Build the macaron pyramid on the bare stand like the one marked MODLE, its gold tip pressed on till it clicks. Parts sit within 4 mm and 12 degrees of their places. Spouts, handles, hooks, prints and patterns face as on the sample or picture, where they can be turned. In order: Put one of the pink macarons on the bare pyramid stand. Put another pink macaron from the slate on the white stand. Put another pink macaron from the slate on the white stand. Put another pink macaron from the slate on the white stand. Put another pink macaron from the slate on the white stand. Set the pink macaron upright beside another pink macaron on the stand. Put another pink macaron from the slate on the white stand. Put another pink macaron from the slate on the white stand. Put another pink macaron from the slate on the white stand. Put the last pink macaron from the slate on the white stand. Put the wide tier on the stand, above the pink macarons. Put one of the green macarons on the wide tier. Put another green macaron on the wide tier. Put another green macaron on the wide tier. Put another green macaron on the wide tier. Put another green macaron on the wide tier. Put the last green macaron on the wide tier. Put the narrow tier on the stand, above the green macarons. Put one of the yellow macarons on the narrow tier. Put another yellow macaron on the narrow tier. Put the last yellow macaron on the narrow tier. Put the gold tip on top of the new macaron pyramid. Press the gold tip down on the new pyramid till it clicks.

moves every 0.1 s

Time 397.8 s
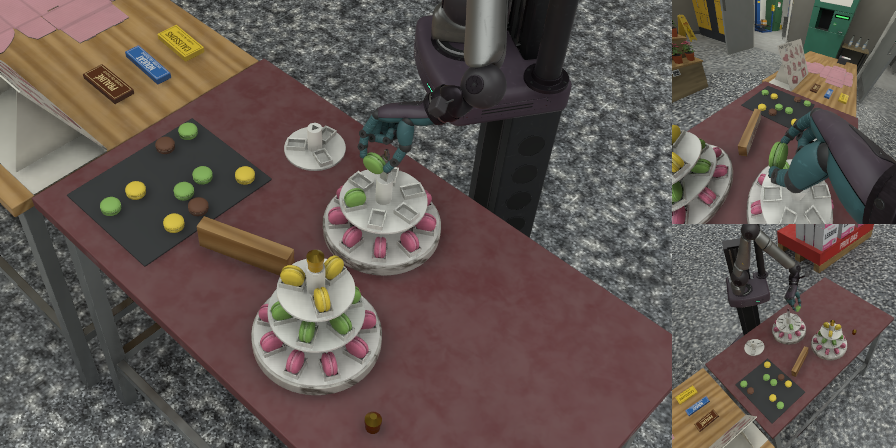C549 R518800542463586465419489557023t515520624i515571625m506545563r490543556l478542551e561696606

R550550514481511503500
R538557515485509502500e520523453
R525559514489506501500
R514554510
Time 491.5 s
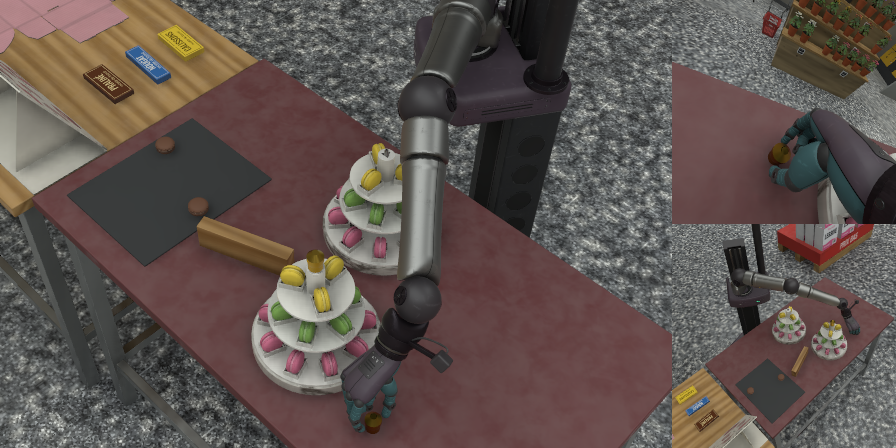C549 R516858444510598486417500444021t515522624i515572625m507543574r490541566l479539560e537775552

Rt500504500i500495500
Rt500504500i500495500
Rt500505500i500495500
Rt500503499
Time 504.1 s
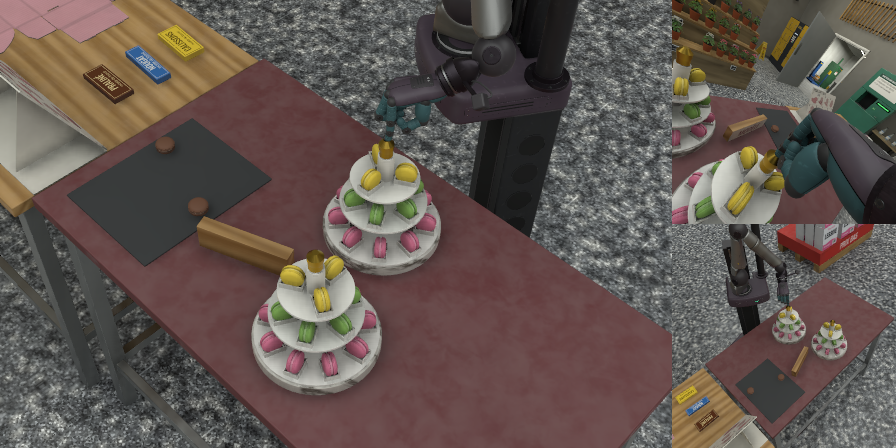C549 R522799557467593488406466495000t521544581i517548625m506544574r490540567l478539560e556692622

hold
Ri500499500
Ri500499500
hold
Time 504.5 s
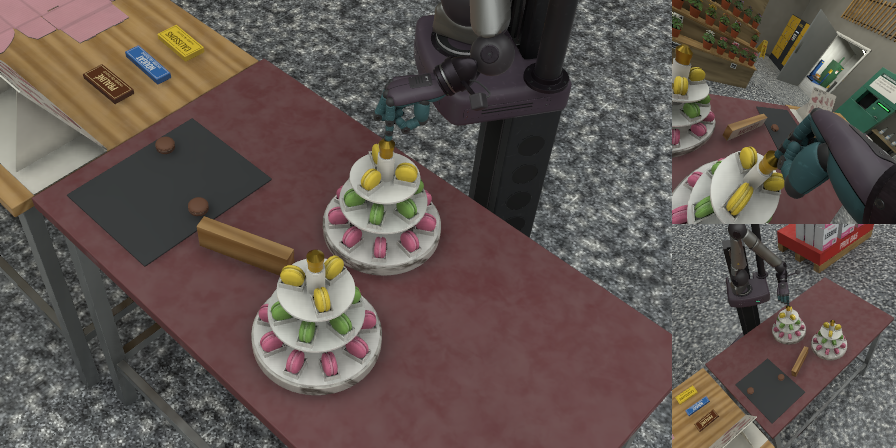C549 R522799557467594489406467494000t521544581i517547624m506544574r490540567l478539560e556692623

R500500501
R500491501500500499500i500499500
R500479501
R500462502i500501500
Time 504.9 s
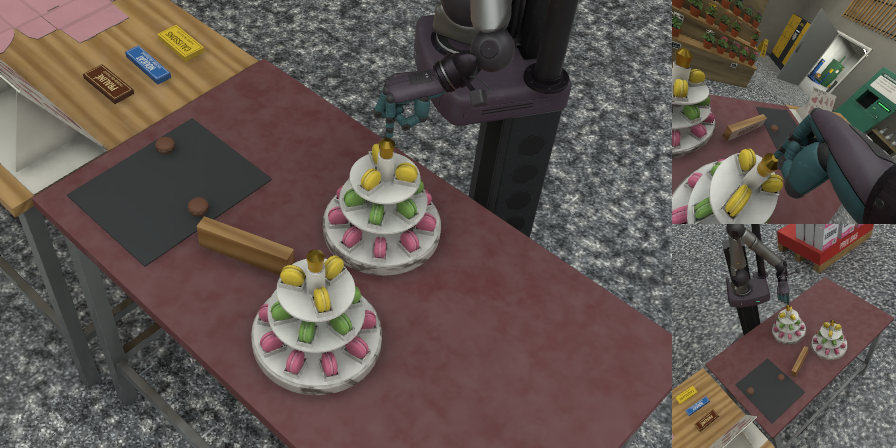C549 R522795557468594489406467494000t521544581i518545624m506544574r490540567l478539560e557691625

R500451502
R500452502
R500461501
R500476501i500502501
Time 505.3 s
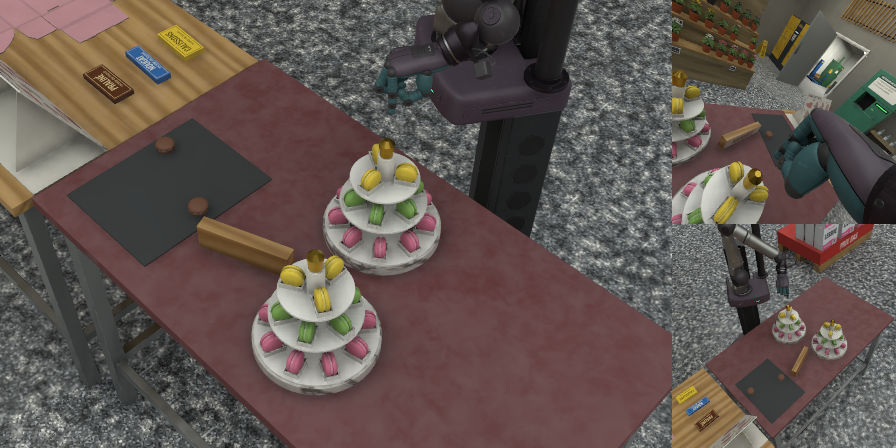C549 R522781557468594489406468494000t521543581i518545623m506544574r490540567l478539560e564691638

R500487501
hold
R500498501500500500500i499502501
hold
hold
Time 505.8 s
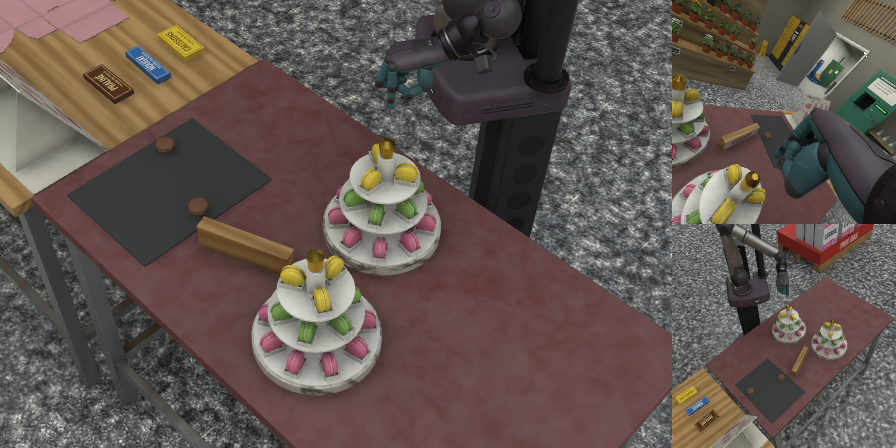C549 R522779557468594489406468494000t521544581i517547624m506544574r490540567l478539560e565691641

hold
Rt499501508i499510503m500500505
Rt498492529i497528505m499502521r500499513l500498505
Rt495468542i500546502m498523542r499508537l500501526
Rt495449533i502541499m499555544r498545553l497525546
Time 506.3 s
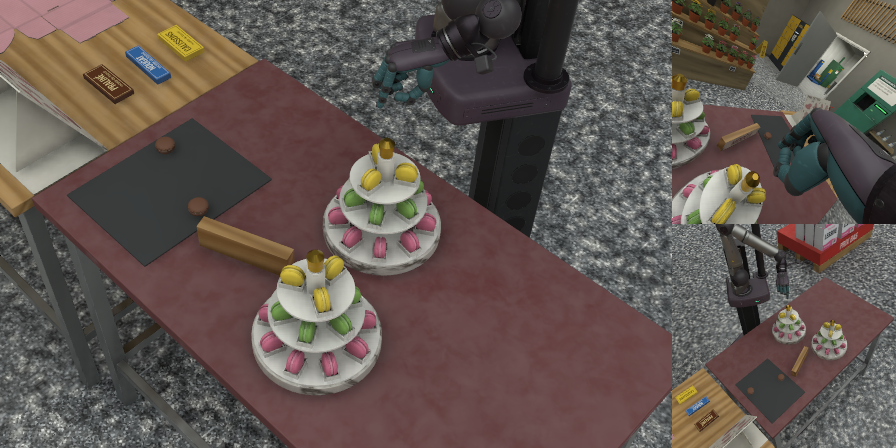C549 R522779557468594489406468494010t519535610i515573629m505547599r490538583l479536569e565691641

Rt497455513i505530496m499552527r498562539l493560537
Rt499473499i504518496m500537508l493559515
Rm500517499r500527500l498539495
Rm500508499r500512498l500515494
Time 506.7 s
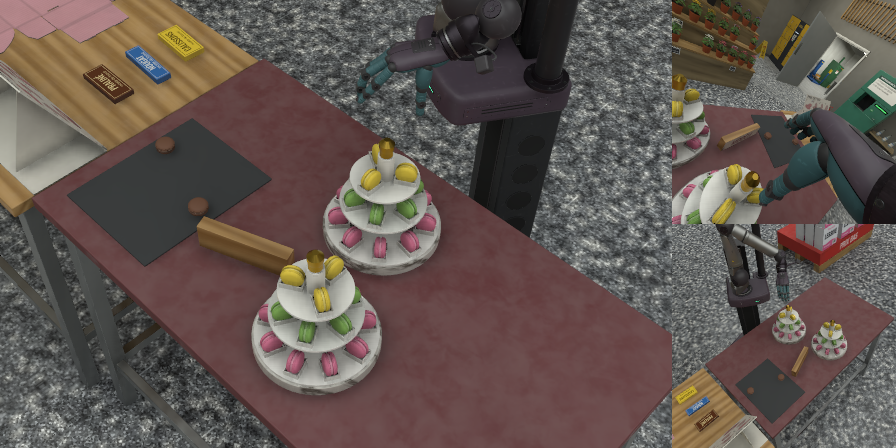C549 R522779557468594489406468494096t516489624i520605624m504603626r488601623l471598605e565691641

hold
hold
hold
hold
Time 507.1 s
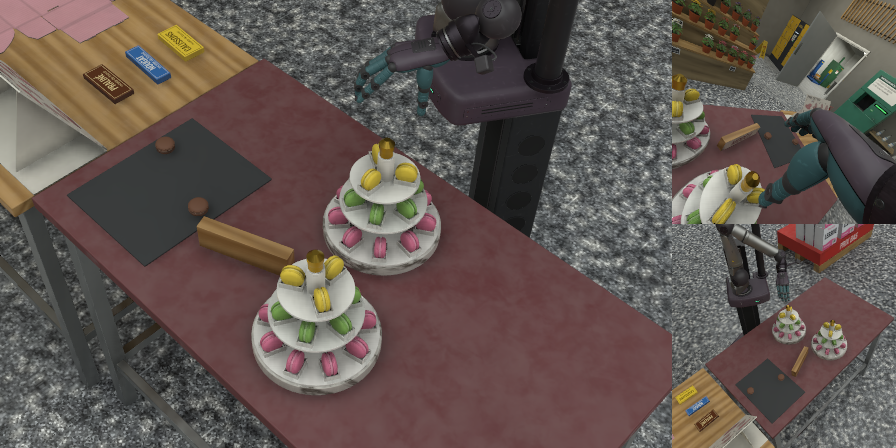C549 R522779557468594489406468494096t515488623i521606624m504606625r488607621l472604603e565691641

hold
hold
hold
hold
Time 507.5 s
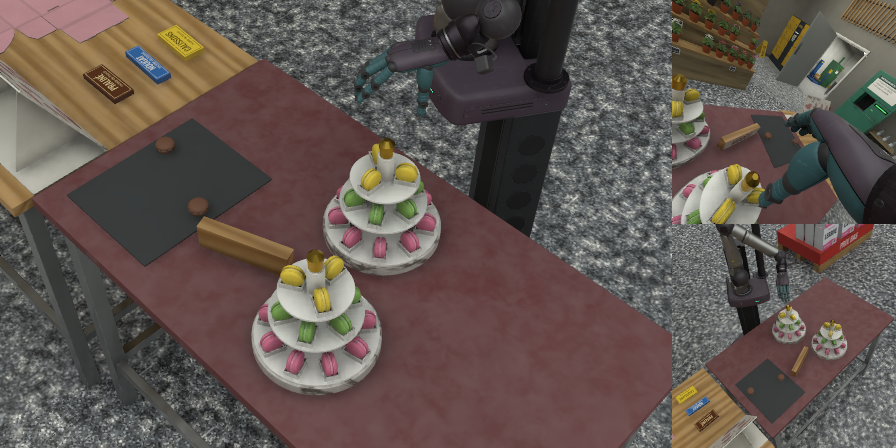C549 R522779557468594489406468494096t515488623i521606624m504606625r488607621l472604603e565691641

done
